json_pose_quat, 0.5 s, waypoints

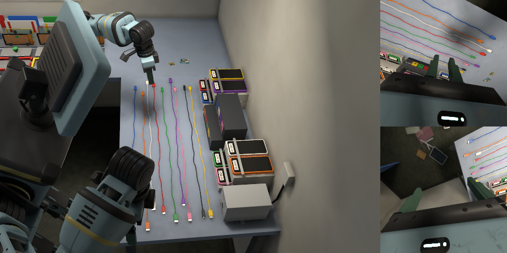R 420 -248 382, 0 0 -100, 0 100 0, 110. L 353 437 231, 15 -5 -99, -30 95 -9, 24. Base. Camera 523 -656 1184, 0 67 -74, 100 7 7
{"right": {"position": [0.420, -0.248, 0.382], "rotation": [0.002, -0.001, 1.000, 0.001], "gripper": 0.110}, "left": {"position": [0.353, 0.437, 0.231], "rotation": [0.070, -0.157, 0.984, -0.036], "gripper": 0.024}, "base": [0.000, 0.000, 0.000]}

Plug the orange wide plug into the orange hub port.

{"right": {"position": [0.420, -0.249, 0.382]}, "left": {"position": [0.400, 0.371, 0.198], "rotation": [0.131, -0.084, 0.988, 0.011]}}
